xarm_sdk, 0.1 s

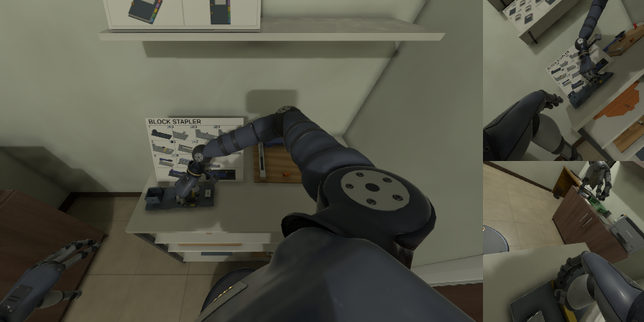R 487 -97 846, -1 -1 -100, 1 100 -1, 21, tips 14 28 124, 24 65 125, 6 64 125, -9 41 63, -21 40 57. L 424 224 957, 28 -32 -91, -58 70 -42, 96, tips 15 12 123, 21 -106 124, 4 -106 125, -13 -107 122, -28 -104 102. Base. Head -41 49. Camera 109 -51 1467, 49 -42 -76, -65 -76 0
right.set_servo_cartesian([486.6, -97.2, 846.0, -179.6, -0.3, 179.2])
right.set_gripper_position(187)
right.move_thumb(14.3, 28.4, 124.0)
right.move_index(23.7, 65.2, 125.1)
right.move_middle(6.3, 63.7, 125.4)
right.move_ring(-9.5, 41.2, 62.8)
right.move_little(-21.4, 39.6, 56.7)
left.set_servo_cartesian([423.6, 224.5, 956.8, -154.9, 0.2, -140.1])
left.set_gripper_position(850)
left.move_thumb(15.1, 12.0, 123.1)
left.move_index(21.1, -105.7, 124.2)
left.move_middle(4.0, -106.2, 125.3)
left.move_ring(-12.5, -106.9, 121.5)
left.move_little(-28.1, -104.4, 102.2)
base.move(0.0, 0.0, 0.0)
head.move(-40.5, 49.4)

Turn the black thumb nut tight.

right.set_servo_cartesian([485.8, -96.7, 845.3, -180.0, -0.1, 166.1])
right.set_gripper_position(171)
right.move_thumb(16.2, 29.4, 123.8)
right.move_index(23.6, 64.8, 125.5)
right.move_middle(6.3, 62.8, 124.8)
right.move_ring(-9.5, 40.7, 63.3)
right.move_little(-21.4, 39.1, 57.7)
left.set_servo_cartesian([423.8, 224.7, 956.8, -154.9, 0.2, -140.0])
